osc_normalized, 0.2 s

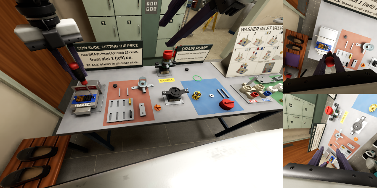R 428 -159 350, 50 32 -80, -81 -16 -57, 54. L 481 158 210, 0 2 -100, 34 -94 -1, 29. Base. Head -13 52. Camera 143 -17 452, 61 -14 -78, -22 -98 0

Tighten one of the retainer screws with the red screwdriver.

[0.000, 0.000, 0.000, 0.000, 0.000, 0.000, 0.16, -0.009, 0.001, -0.001, -0.005, 0.014, -0.717, 1.00, 0.000, 0.000, 0.000, 0.000, 0.000]
